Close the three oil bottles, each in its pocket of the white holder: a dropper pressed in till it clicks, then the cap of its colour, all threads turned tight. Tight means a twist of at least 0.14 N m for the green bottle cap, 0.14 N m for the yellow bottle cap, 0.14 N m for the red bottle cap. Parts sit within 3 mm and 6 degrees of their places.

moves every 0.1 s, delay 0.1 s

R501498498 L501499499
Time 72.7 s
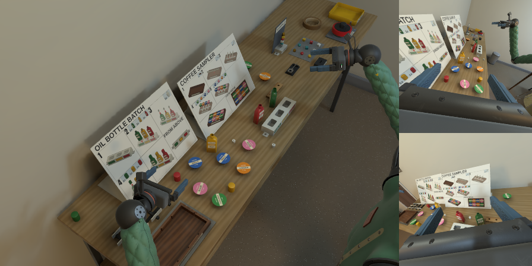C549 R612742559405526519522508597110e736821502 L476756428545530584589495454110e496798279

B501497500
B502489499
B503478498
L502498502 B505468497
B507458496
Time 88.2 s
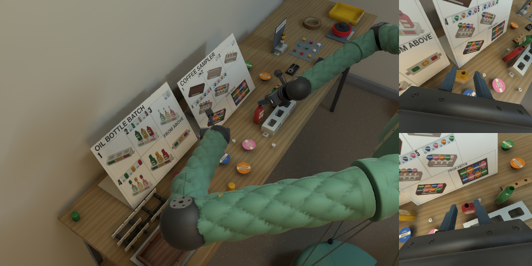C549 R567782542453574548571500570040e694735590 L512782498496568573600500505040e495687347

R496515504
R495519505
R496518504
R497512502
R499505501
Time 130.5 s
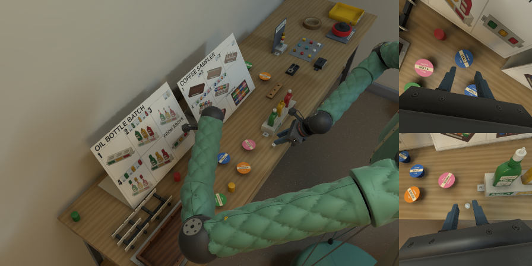C549 R580802505441576527541500591032e701751578 L499796479484599504526500597044e503720352

R501499499 L462510472499488491500
L467507477499490493500
L474505481499492495500
L484502489500495497500
L492501493500497498500
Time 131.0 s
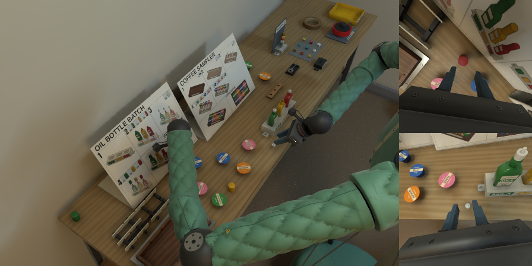C549 R580802505441576527541500591032e701751578 L480800467497600500507500600044e504720344

L497500496
hold
hold
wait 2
L501498500
R500499500 L501498501
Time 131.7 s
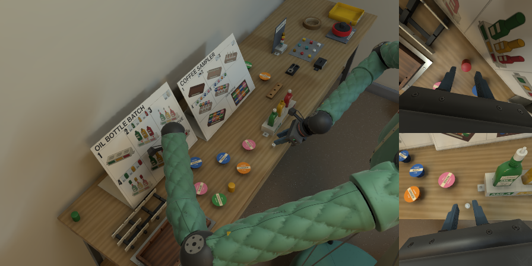C549 R580802505441576527541500591032e701751578 L477802464500600500503500600044e504720343

hold
hold
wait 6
R498508501
R495517503
R495520503
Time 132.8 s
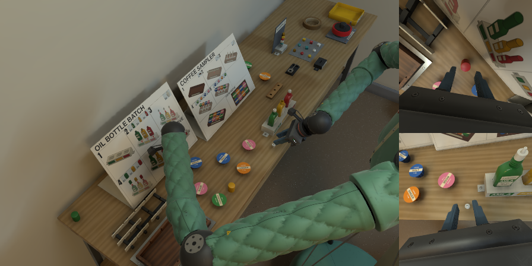C549 R579804505441576527541500591032e701751578 L477801464500600500503500600044e504720343

R495518502
R497512500
R499505500
hold
hold
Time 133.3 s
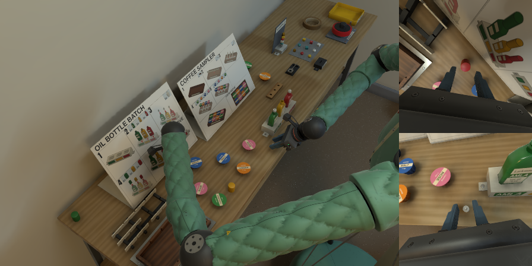C549 R576812506441576527541500591032e700753577 L477801464500600500503500600044e504720343

R501499499500500500468
hold
hold
hold
R501497499
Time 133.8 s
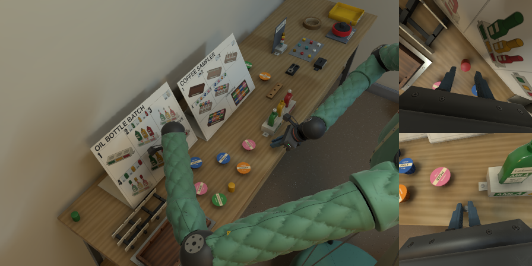C549 R577812506441576527541500591013e700753577 L477801464500600500503500600044e504720343

R501488500500501500500
R502478504500502500500
R507470514500505500500
R512466526500507500500
R517467536500507500500
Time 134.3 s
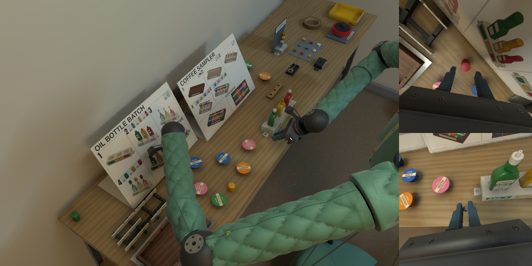C549 R578802511443576530546500589013e701750579 L477801464500600500503500600044e504720343

R519469542500506500500
R520472545501506500500
R520475545501506500500
R520477542500506500500
R518478539500506500500
